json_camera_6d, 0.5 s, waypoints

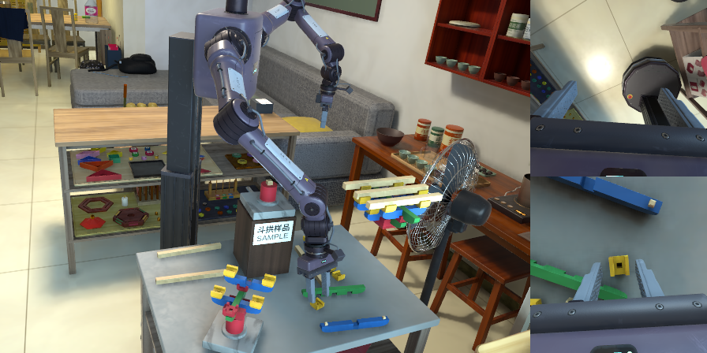R 149 330 1290, 6 97 22, -78 18 -60, 44. L 246 -236 1963, -10 91 41, -14 39 -91, 110. Base. Camera 854, 10 -91 -41
{"right": {"position": [0.149, 0.330, 1.290], "rotation": [0.627, 0.134, -0.768, -0.777, 0.183, -0.602], "gripper": 0.044}, "left": {"position": [0.246, -0.236, 1.963], "rotation": [0.985, 0.149, -0.084, -0.137, 0.394, -0.909], "gripper": 0.110}, "base": [0.000, 0.000, 0.000]}

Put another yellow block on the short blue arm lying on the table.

{"right": {"position": [0.146, 0.353, 1.300], "rotation": [0.628, 0.134, -0.767, -0.776, 0.181, -0.604], "gripper": 0.004}, "left": {"position": [0.246, -0.236, 1.963], "rotation": [0.985, 0.150, -0.084, -0.137, 0.392, -0.909], "gripper": 0.110}, "base": [0.000, 0.000, 0.000]}
